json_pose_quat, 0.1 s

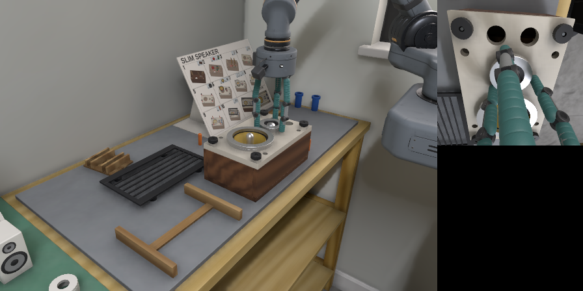R 451 80 135, 0 0 -100, -71 -71 0, 64. Base. Camera 23 861 524, 55 -70 -47, -79 -62 0
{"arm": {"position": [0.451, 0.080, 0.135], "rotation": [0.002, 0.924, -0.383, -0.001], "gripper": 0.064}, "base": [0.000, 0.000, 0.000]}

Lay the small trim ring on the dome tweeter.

{"arm": {"rotation": [0.001, 0.924, -0.383, -0.001], "gripper": 0.055}}
